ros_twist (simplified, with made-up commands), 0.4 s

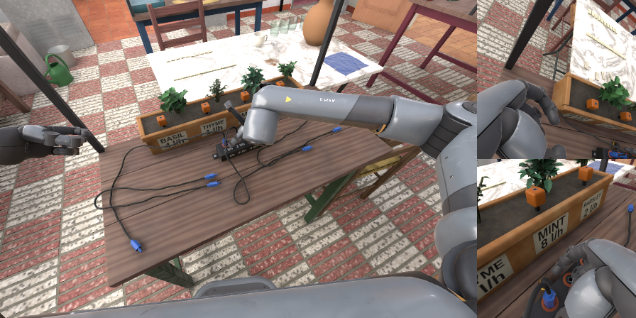R 569 -54 846, 26 49 -83, 70 -69 -19, 46, tips 16 4 122, 27 89 123, 6 44 75, -13 40 67. L 452 295 1007, 17 -91 -37, -71 -38 60, 13, tips 17 -26 108, 26 -67 108, 6 -44 75, -13 -40 66. Base. Camera 124 -7 1331, 59 -6 -80, -10 -100 0

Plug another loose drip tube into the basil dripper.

right_twist: {linear: {x: -0.052, y: -0.035, z: 0.083}, angular: {x: -0.17, y: 0.01, z: 0.20}}
right_gripper: {position: 0.046}
right_thumb: {thumb_x: 0.000, thumb_y: 0.000, thumb_z: 0.000}
right_index: {index_x: 0.000, index_y: 0.000, index_z: 0.000}
right_middle: {middle_x: 0.000, middle_y: 0.000, middle_z: 0.000}
right_ring: {ring_x: 0.000, ring_y: 0.000, ring_z: 0.000}
left_twist: {linear: {x: 0.000, y: 0.000, z: 0.000}, angular: {x: 0.00, y: 0.00, z: 0.00}}
left_gripper: {position: 0.014}
left_thumb: {thumb_x: 0.000, thumb_y: 0.000, thumb_z: 0.000}
left_index: {index_x: 0.000, index_y: 0.000, index_z: 0.000}
left_middle: {middle_x: 0.000, middle_y: 0.000, middle_z: 0.000}
left_ring: {ring_x: 0.000, ring_y: 0.000, ring_z: 0.000}
cmd_vel: {linear: {x: 0.000, y: 0.000}, angular: {z: 0.000}}
